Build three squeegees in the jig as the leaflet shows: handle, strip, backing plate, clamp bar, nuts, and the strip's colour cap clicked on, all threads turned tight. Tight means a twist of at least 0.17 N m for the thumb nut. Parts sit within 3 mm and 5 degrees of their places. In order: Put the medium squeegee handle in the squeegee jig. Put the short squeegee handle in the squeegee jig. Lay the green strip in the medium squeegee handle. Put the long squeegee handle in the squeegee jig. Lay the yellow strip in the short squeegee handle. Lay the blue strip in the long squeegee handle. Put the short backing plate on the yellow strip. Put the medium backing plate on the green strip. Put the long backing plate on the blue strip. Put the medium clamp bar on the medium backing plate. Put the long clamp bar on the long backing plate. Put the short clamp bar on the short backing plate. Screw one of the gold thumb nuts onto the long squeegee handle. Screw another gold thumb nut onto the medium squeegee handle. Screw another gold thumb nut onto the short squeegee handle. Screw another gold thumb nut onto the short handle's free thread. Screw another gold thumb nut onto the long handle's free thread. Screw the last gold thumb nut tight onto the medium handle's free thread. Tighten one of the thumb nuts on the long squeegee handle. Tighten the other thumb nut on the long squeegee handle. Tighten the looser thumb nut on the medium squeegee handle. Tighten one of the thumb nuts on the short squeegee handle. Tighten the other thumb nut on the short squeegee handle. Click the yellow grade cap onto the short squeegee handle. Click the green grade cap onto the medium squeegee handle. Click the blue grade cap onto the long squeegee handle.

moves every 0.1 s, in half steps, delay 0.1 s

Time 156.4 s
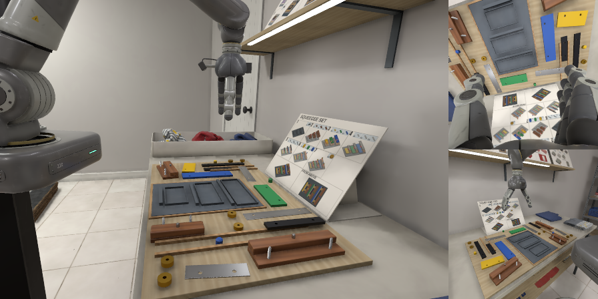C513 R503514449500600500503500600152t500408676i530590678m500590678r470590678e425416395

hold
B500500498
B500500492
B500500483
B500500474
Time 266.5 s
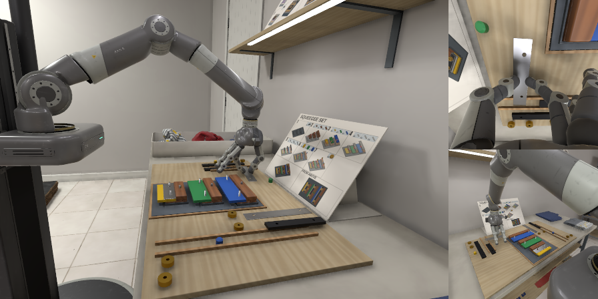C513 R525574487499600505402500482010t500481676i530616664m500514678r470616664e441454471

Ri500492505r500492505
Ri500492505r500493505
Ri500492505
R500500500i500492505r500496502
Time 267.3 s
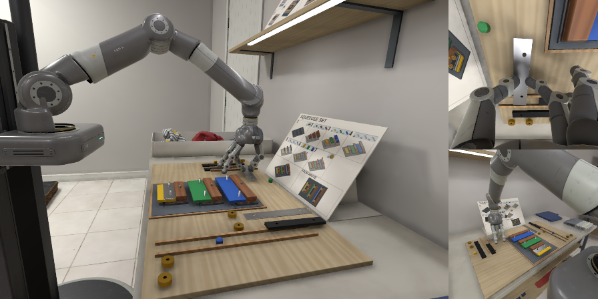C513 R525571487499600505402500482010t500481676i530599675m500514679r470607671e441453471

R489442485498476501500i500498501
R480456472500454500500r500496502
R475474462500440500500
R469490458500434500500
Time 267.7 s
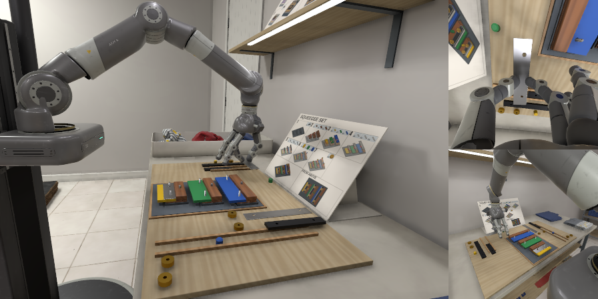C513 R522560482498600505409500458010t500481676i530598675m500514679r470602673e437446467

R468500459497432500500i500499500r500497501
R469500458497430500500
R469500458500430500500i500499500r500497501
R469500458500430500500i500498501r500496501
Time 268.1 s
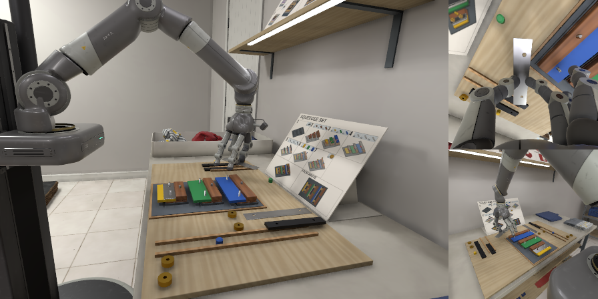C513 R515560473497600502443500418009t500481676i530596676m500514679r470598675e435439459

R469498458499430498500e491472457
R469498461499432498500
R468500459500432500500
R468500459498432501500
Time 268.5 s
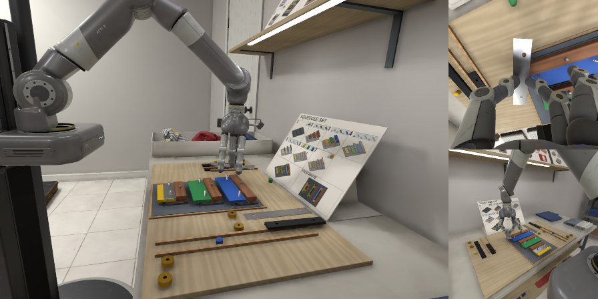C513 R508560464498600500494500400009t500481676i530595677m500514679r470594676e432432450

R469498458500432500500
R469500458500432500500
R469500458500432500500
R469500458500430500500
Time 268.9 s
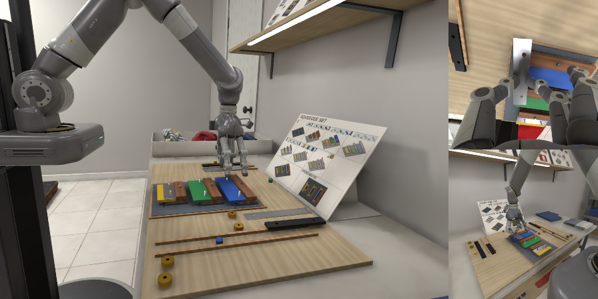C513 R501560454498600499546500411009t500481676i530595677m500514679r470594676e429427442

R469498458500430500500
R469498458500432500500
R469500458500432500500
R468500459501430502500
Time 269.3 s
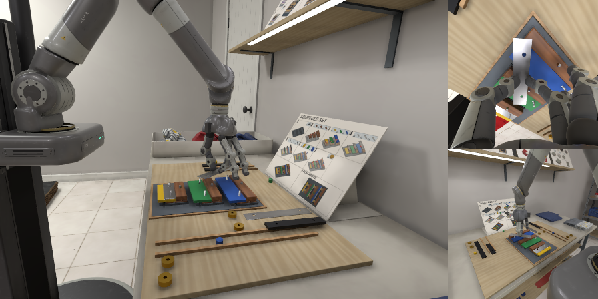C513 R494560445500600499585500447009t500482676i530595677m500514679r470594676e425423434

R469498458503430500500
R469500458503432500500
R471500460501434502500
R473502463501438502500
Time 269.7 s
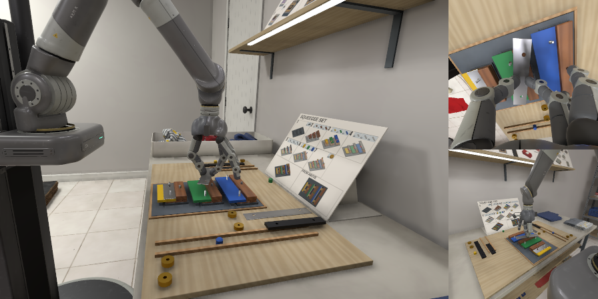C513 R487560436500600500600500499009t500482676i530595677m500514679r470594676e421420425

R481510474500458500500
R491518487500480500500
R496516498
R500506500498498501500
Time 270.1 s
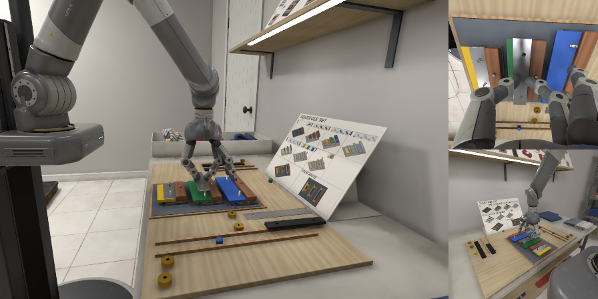C513 R484563431500600500597500526008t500482676i530595677m500513679r470594676e419419421

hold
R500498500
hold
hold
R500500500502500499500
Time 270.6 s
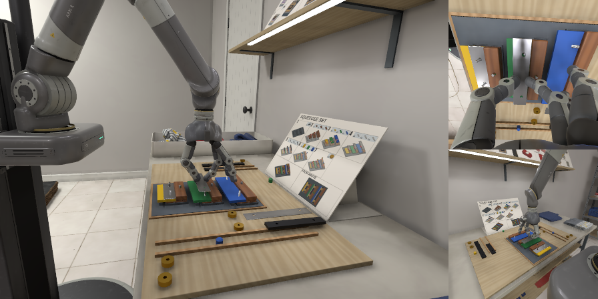C513 R484563431499600500597501526008t500482676i530595677m500513679r470594676e420420421

hold
hold
R500498500
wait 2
R500498500499500496500
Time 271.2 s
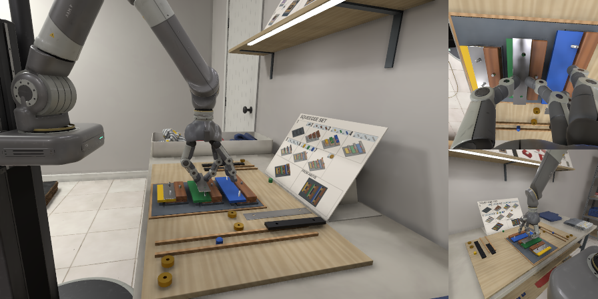C513 R484563431500600500597500526008t500482676i530595677m500513679r470594676e420420421

R499498498501500492500
R499498498502500489500
R499498498503500490500
hold
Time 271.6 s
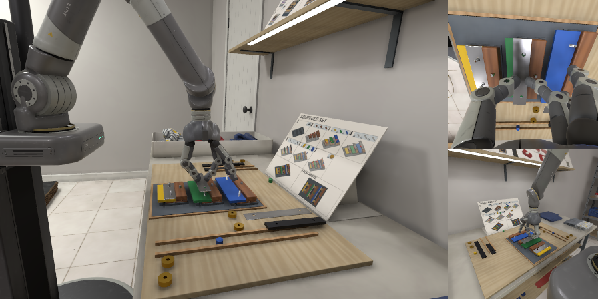C513 R484563431505600501596495526008t500482676i530595677m500513679r470594676e418418421

R499500498500500497500
R500500500
hold
hold
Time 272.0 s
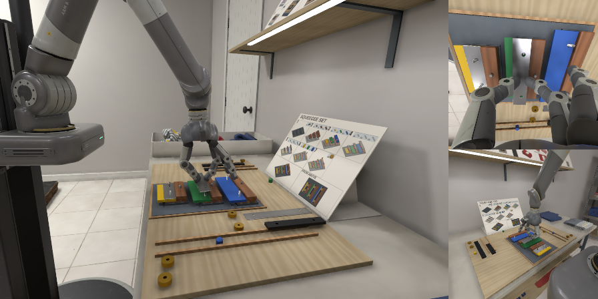C513 R484563431508600502596492526008t500482676i530595677m500513678r470594676e416418420

hold
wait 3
R503502500499500506500
R503506500499498508500
R503510500499498506500
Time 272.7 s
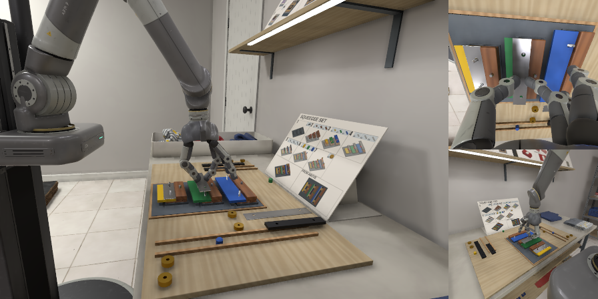C513 R484563431507600502596493526007t500482676i530595677m500513678r470594676e417418420

R500510500500500503500
R500508500
R500510500
hold
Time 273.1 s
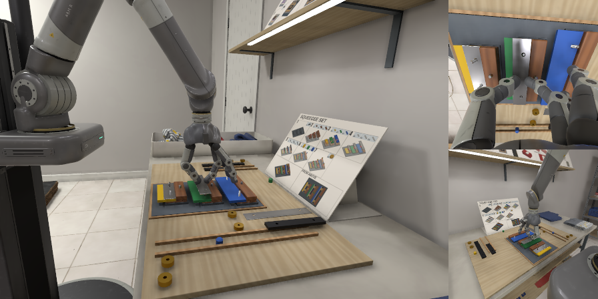C513 R484565431504600501596496527007t500482676i530595677m500513678r470594676e420420420

hold
hold
Rt500507497i500503498m500490495r500503499
R500500500t500503498i500514492m500497497r500512494
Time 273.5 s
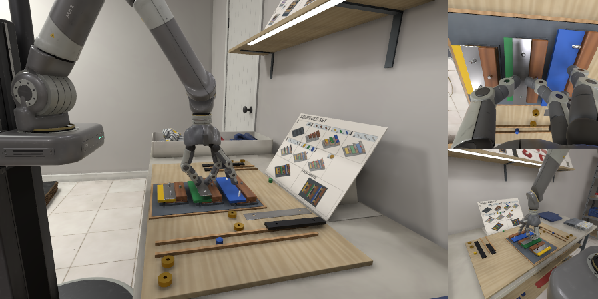C513 R484566431504600501596496527007t500482676i530595677m500513678r470594676e421420420

Rt500498499i500517491m500504499r500522488
Rt500496500i500522486m500506500r500521487
Rt500495501i500518487m500507501r500516489
Rt500497501i500513490m500504501r500511491
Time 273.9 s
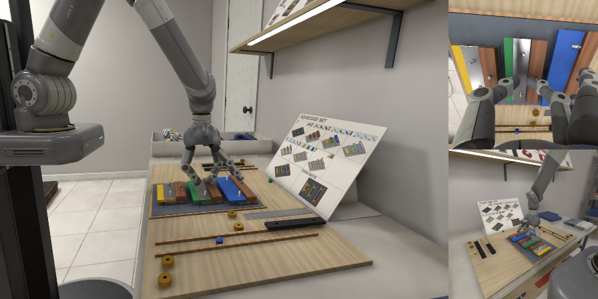C513 R484566431504600501596496527013t500481675i530615665m500517678r470616664e421420420

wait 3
Ri500501499
hold
hold
R502486499t500498500m500501500
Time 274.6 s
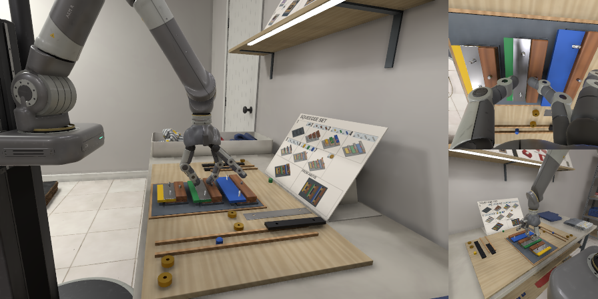C513 R484566431504600501596496527018t500478676i530623658m500519678r470624657e421420420

R506472498500506500500i500502498
R528470487500522500500
R551478475501542502500m500501500
R576490465500560503500
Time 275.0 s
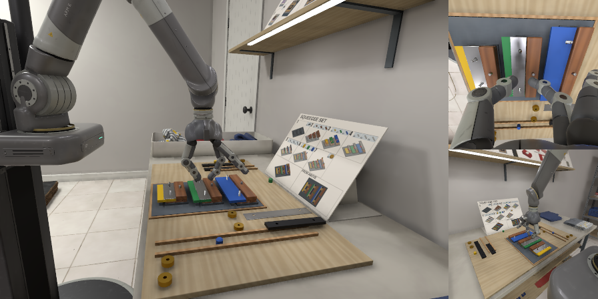C513 R487562430504600501598496519020t500477676i530623659m500520678r470624657e419419421

R589498460500570503500
R594500459501574502500e559540497
R594500456501576502500
R593500455500576500500
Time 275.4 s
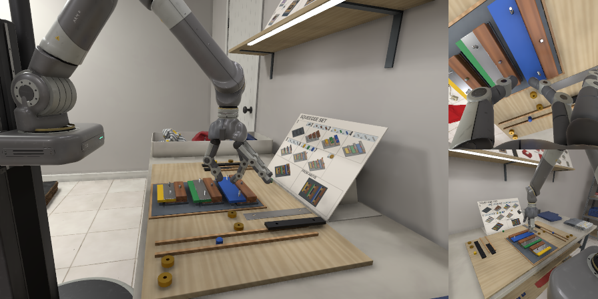C513 R506560421501600500595499468021t500477676i530623659m500521678r470625657e430426421

R593500458500574500500
R593498458502574499500
R592500456502574499500
R579510462500564500500
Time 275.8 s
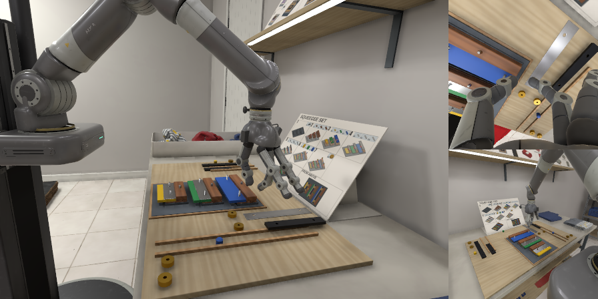C513 R526560411500600500561500421021t500477676i530623659m500521678r470625657e444438422

R562520473499548498500
R535526484500528497500
R513528493
R502518499
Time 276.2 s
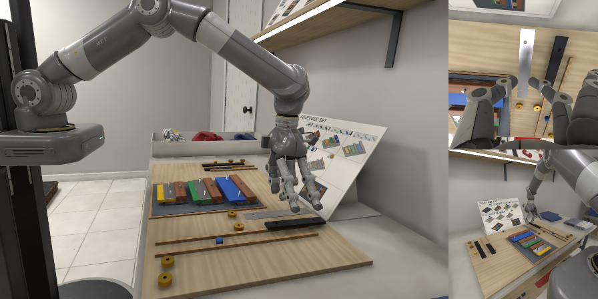C513 R540564405499600501527501404021t500477676i530623659m500521678r470625657e453451421

hold
R500498500499500498500
hold
hold
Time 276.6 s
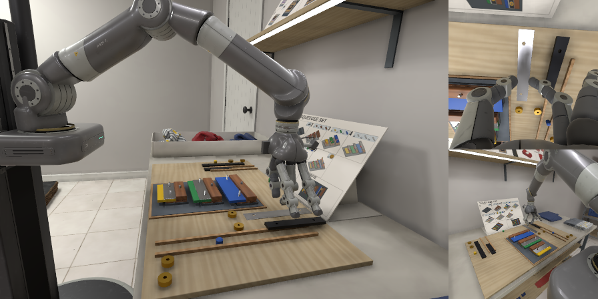C513 R540566405500600501526501404021t500477676i530623659m500521678r470625657e454452421

hold
R498500501
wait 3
R499514498
R499526498
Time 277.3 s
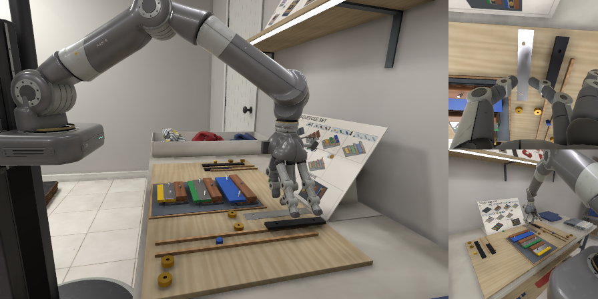C513 R540566405500600501526500404021t500477676i530623659m500521678r470625657e454452422

R499532498
R500530497498502501500
R499528498
R500522500500500500500
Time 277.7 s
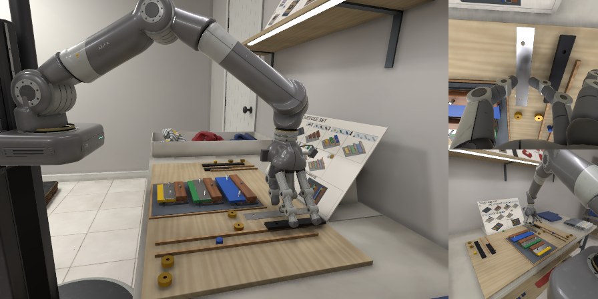C513 R540573405500600500526500403021t500477676i530623659m500521678r470625657e456455421

R500510500
R500502500
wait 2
Rt500502500i500502498m500498500
Rt500505500m500494500
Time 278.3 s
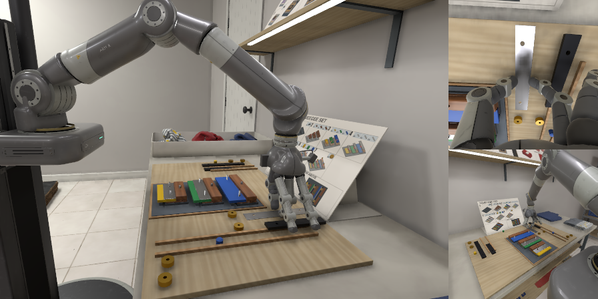C513 R540575405500600500526500403021t500477676i530623659m500521678r470625657e457456421

hold
Rt500505500m500494500
Rt500505500m500501500
Rt500505500
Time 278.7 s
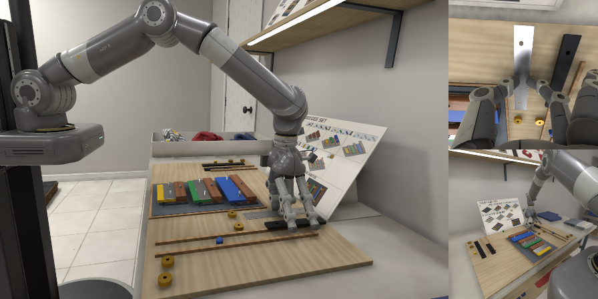C513 R540575405500600500526500403011t500481676i530622659m500515678r470625657e457456421

Rt500502499m500496498
Rt500503498i500501499m500490497r500496503
Rt500506497i500496503m500485495r500493506
Ri500492506r500493506
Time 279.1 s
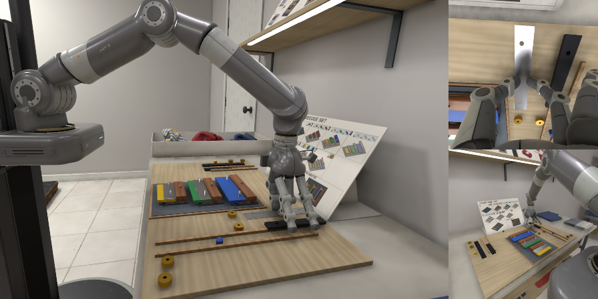C513 R540575405500600500526500403010t500482676i530621660m500516678r470622659e457456421

Ri500492506m500486495r500492506
Ri500495504r500492506
Ri500499501r500492506
Rr500492505
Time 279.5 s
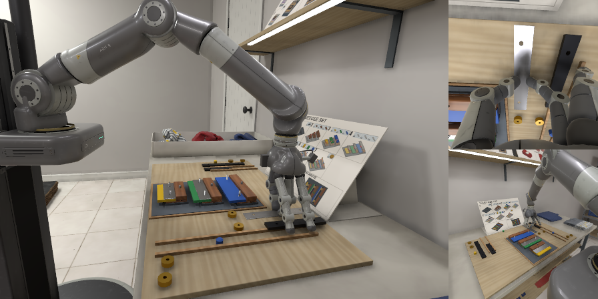C513 R540575405500600500526500403010t500482676i530609670m500516678r470613666e457456421

Ri500499500r500492505
Rr500492505
R498500501r500492505
R498492501
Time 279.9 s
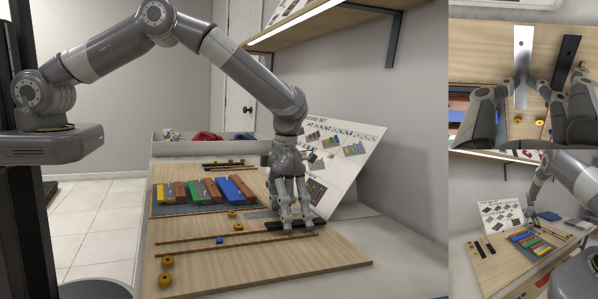C513 R540575405500600500526500403010t500482676i530604673m500516679r470604672e457456421

R500476500
R500452500
R496438505500506500500
R481440518500526500500
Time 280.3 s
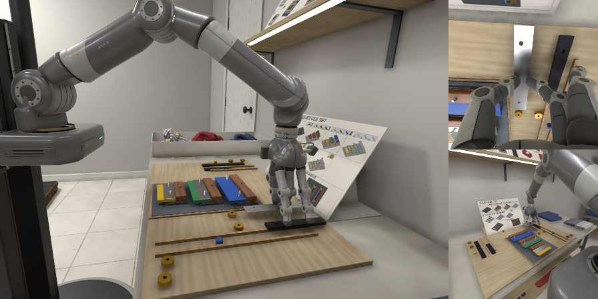C513 R540568405500600500525500403010t500482676i530602674m500515679r470599675e455453422

R466452532500544500500
R456474544500558500500
R450492551501568502500
R450500551501570502500
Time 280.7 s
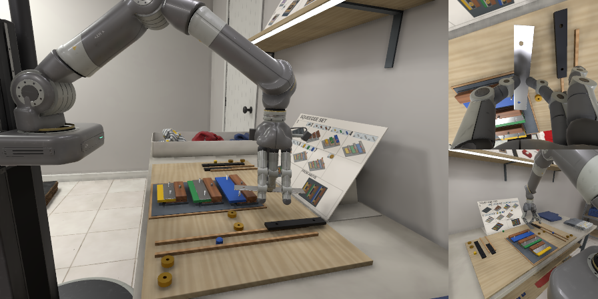C513 R532560413500600500488500401010t500482676i530602674m500515679r470599675e448444428

R449500549500570500500e467470543
R448500550500570500500e466472542
R448498550501570502500
R448498550501570502500
